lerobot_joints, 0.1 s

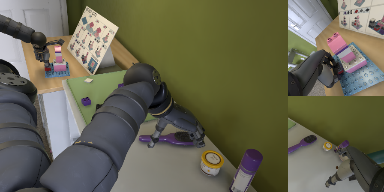R joints 66 109 -56 135 -108 73 -119, 368 -451 1050, 1 1 -100, 88 -48 0, 96, tips 15 -12 123, 21 106 124, 4 106 125, -13 107 122, -28 104 102. L joints 92 74 -121 105 43 -71 113, 478 497 830, 2 0 -100, -44 -90 -1, 2, tips 17 -34 104, 19 -59 105, 6 -43 74, -10 -40 66, -22 -39 60. Torso joints 676. Base. Camera -37 -701 1492, 62 56 -56, 71 -70 9
{"right_j1.pos": 66.5, "right_j2.pos": 109.4, "right_j3.pos": -55.8, "right_j4.pos": 134.8, "right_j5.pos": -107.8, "right_j6.pos": 72.8, "right_j7.pos": -119.4, "right_grip.pos": 100, "right_thumb_x.pos": 15.0, "right_thumb_y.pos": -12.0, "right_thumb_z.pos": 123.1, "right_index_x.pos": 21.1, "right_index_y.pos": 105.7, "right_index_z.pos": 124.2, "right_middle_x.pos": 4.0, "right_middle_y.pos": 106.3, "right_middle_z.pos": 125.3, "right_ring_x.pos": -12.5, "right_ring_y.pos": 106.7, "right_ring_z.pos": 121.6, "right_little_x.pos": -28.1, "right_little_y.pos": 104.4, "right_little_z.pos": 102.2, "left_j1.pos": 92.3, "left_j2.pos": 74.5, "left_j3.pos": -121.3, "left_j4.pos": 104.9, "left_j5.pos": 42.6, "left_j6.pos": -70.8, "left_j7.pos": 113.1, "left_grip.pos": 2, "left_thumb_x.pos": 17.4, "left_thumb_y.pos": -34.3, "left_thumb_z.pos": 104.2, "left_index_x.pos": 18.6, "left_index_y.pos": -59.4, "left_index_z.pos": 104.9, "left_middle_x.pos": 6.3, "left_middle_y.pos": -43.4, "left_middle_z.pos": 74.4, "left_ring_x.pos": -9.7, "left_ring_y.pos": -40.4, "left_ring_z.pos": 66.2, "left_little_x.pos": -21.7, "left_little_y.pos": -39.4, "left_little_z.pos": 59.7, "t1.pos": 676.1, "forward.pos": 0.0, "left.pos": 0.0, "turn_left.pos": 0.0}

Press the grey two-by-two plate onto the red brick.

{"right_j1.pos": 66.6, "right_j2.pos": 109.7, "right_j3.pos": -55.8, "right_j4.pos": 134.9, "right_j5.pos": -107.7, "right_j6.pos": 72.7, "right_j7.pos": -119.5, "right_grip.pos": 100, "right_thumb_x.pos": 14.9, "right_thumb_y.pos": -12.0, "right_thumb_z.pos": 123.1, "right_index_x.pos": 21.1, "right_index_y.pos": 105.6, "right_index_z.pos": 124.3, "right_middle_x.pos": 3.9, "right_middle_y.pos": 106.3, "right_middle_z.pos": 125.3, "right_ring_x.pos": -12.6, "right_ring_y.pos": 106.7, "right_ring_z.pos": 121.6, "right_little_x.pos": -28.2, "right_little_y.pos": 104.3, "right_little_z.pos": 102.2, "left_j1.pos": 94.5, "left_j2.pos": 75.3, "left_j3.pos": -122.6, "left_j4.pos": 105.9, "left_j5.pos": 43.6, "left_j6.pos": -71.6, "left_j7.pos": 112.0, "left_grip.pos": 0, "left_thumb_x.pos": 18.0, "left_thumb_y.pos": -37.3, "left_thumb_z.pos": 104.3, "left_index_x.pos": 18.6, "left_index_y.pos": -58.4, "left_index_z.pos": 106.0, "left_middle_x.pos": 6.3, "left_middle_y.pos": -43.4, "left_middle_z.pos": 71.9, "left_ring_x.pos": -9.7, "left_ring_y.pos": -40.4, "left_ring_z.pos": 63.7, "left_little_x.pos": -20.7, "left_little_y.pos": -39.4, "left_little_z.pos": 57.6, "t1.pos": 676.3, "forward.pos": 0.0, "left.pos": 0.0, "turn_left.pos": 0.0}
